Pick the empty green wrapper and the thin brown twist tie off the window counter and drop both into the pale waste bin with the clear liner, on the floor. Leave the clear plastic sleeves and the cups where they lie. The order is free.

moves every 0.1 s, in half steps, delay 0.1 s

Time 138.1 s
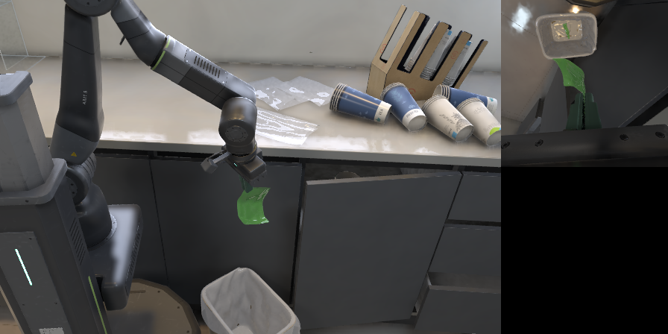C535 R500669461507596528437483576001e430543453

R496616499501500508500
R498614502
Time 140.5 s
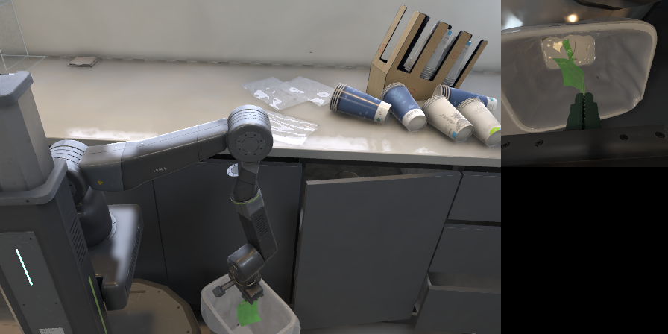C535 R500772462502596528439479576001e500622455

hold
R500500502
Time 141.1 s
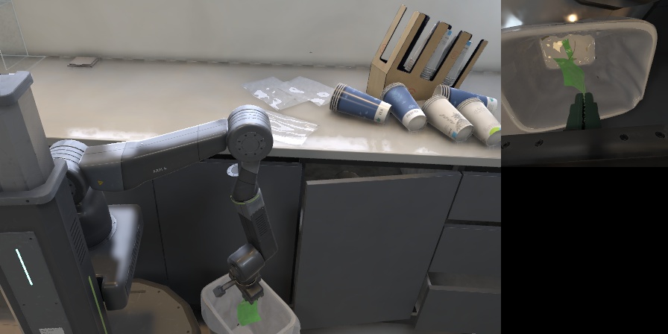C535 R500772462502596528439479576001e500622455

R500500502500500500540
R498500502500500500540
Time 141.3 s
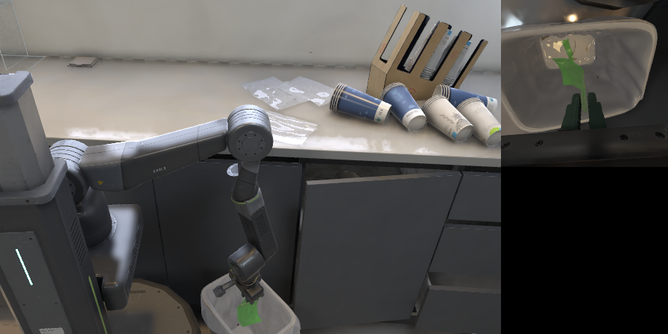C535 R500772462502596528439479576021e500622455

R498498500500500500528
hold
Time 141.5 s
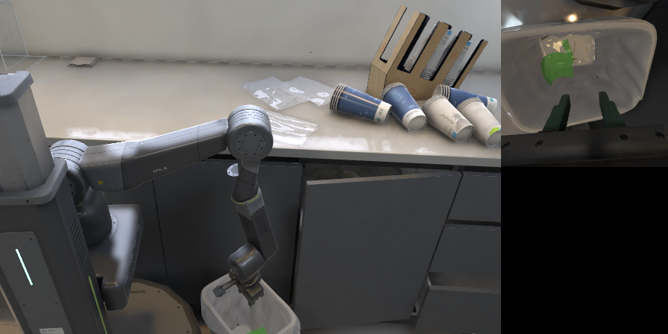C535 R500772462502596528439479576041e500622455

hold
hold
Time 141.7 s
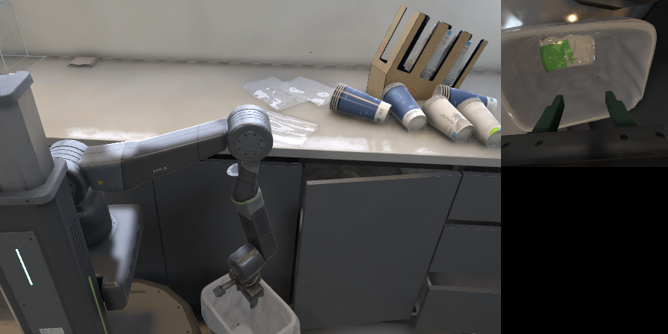C535 R500772462502596528439479576059e500622455

hold
R500486502
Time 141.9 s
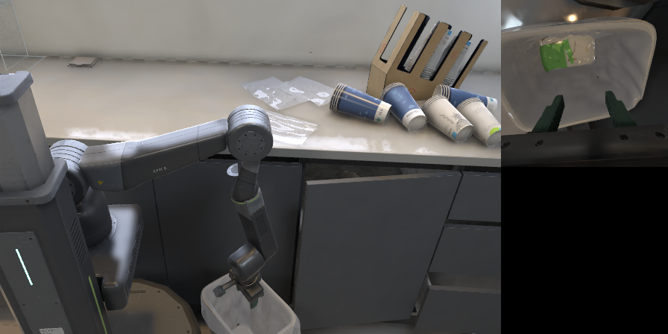C535 R500772462502596528439479576059e500622455

R500468502
R498450500
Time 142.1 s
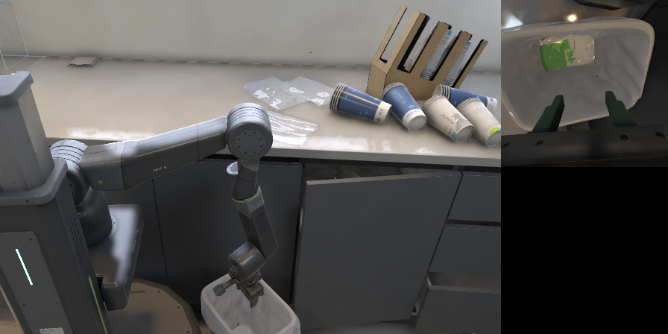C535 R500770462502596528439479576059e500621455

R498438500
R500428500
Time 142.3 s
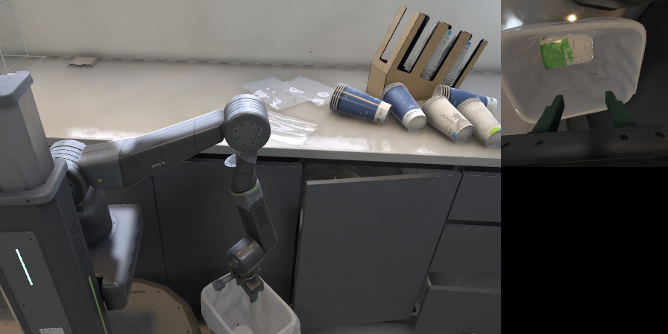C535 R500764462502596528439479576059e498615455

R500426500
R498434502
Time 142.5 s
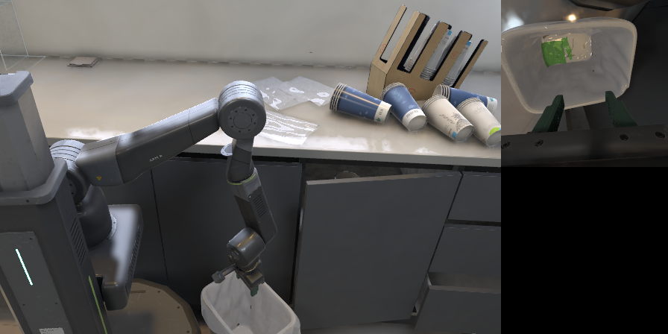C535 R500756462502596528439479576059e496608456

R498448502
R500464500
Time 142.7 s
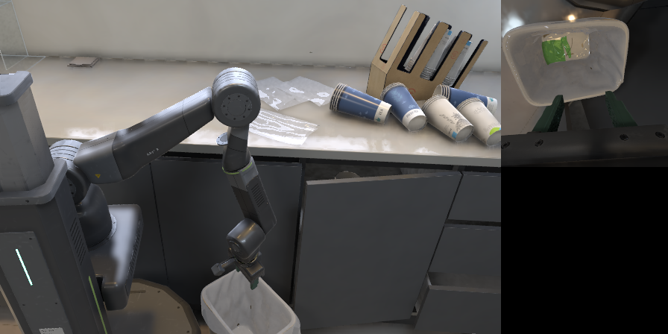C535 R500749462502596528439479576059e493600456

R500476500
hold
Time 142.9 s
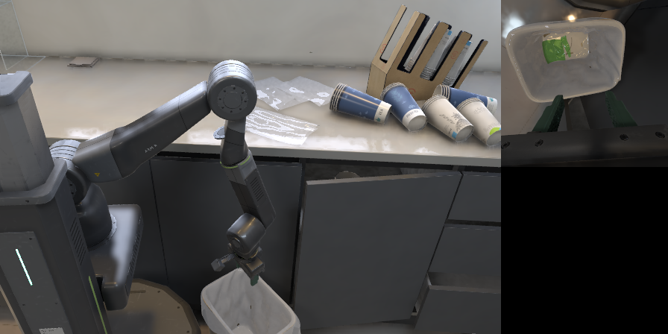C535 R500745462502596528439479576059e491596456

R498496502
hold
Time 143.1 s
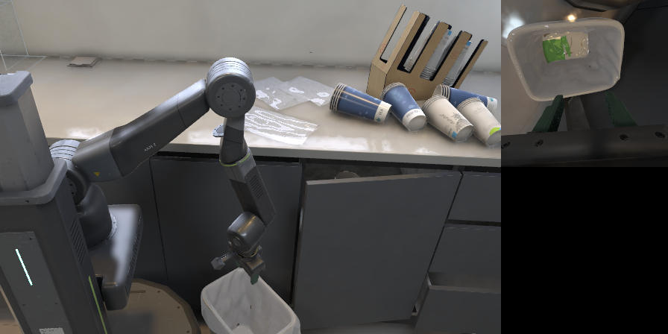C535 R500745462502596528439479576059e490595456

hold
hold
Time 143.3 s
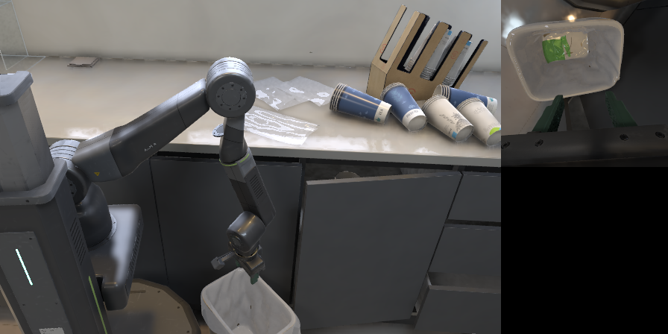C535 R500744462502596528439479576059e490595457

hold
hold
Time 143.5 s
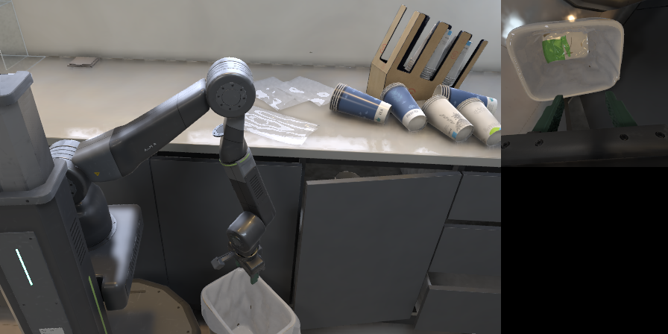C535 R500744462502596528439479576059e490595457

hold
hold
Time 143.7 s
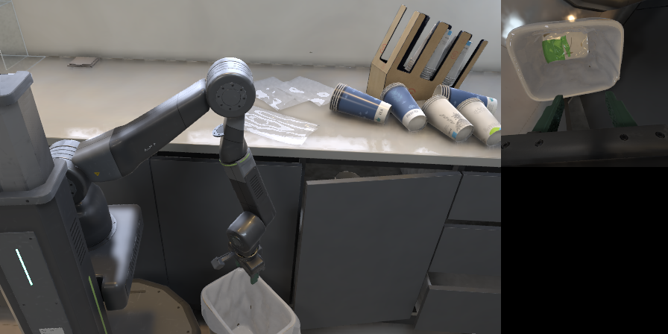C535 R500744462502596528439479576059e490595457

hold
hold
